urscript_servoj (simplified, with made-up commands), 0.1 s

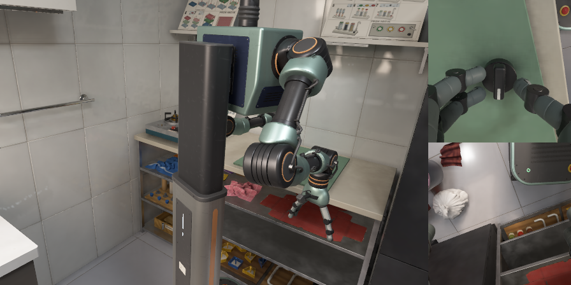R joints -52 19 135 12 -81 -77, 152 -276 867, 0 0 -100, 0 100 0, 126, tips 0 -75 146, 12 74 147, -12 74 147. L joints 8 -1 85 -1 -94 -1, 463 230 830, 0 0 -100, -100 2 0, 27, tips 0 23 146, 12 -22 147, -12 -21 147. Torso joints 837. Base. Camera -616 -761 1446, 56 76 -34, 81 -58 5
right: servoj([-0.9078, 0.3301, 2.3587, 0.2011, -1.4218, -1.3353])
right: rq_move(0)
right: set_thumb([0.000, -0.075, 0.146])
right: set_index([0.012, 0.074, 0.147])
right: set_middle([-0.012, 0.074, 0.147])
left: servoj([0.1472, -0.0190, 1.4883, -0.0163, -1.6377, -0.0168])
left: rq_move(200)
left: set_thumb([0.000, 0.023, 0.146])
left: set_index([0.012, -0.022, 0.147])
left: set_middle([-0.012, -0.021, 0.147])
set_torso([0.837])
set_base([0.000, 0.000, 0.0000])

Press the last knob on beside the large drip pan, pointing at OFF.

left: servoj([0.1454, -0.0170, 1.4756, -0.0141, -1.6217, -0.0167])
left: rq_move(218)
left: set_thumb([0.000, 0.018, 0.146])
left: set_index([0.012, -0.017, 0.147])
left: set_middle([-0.012, -0.016, 0.147])
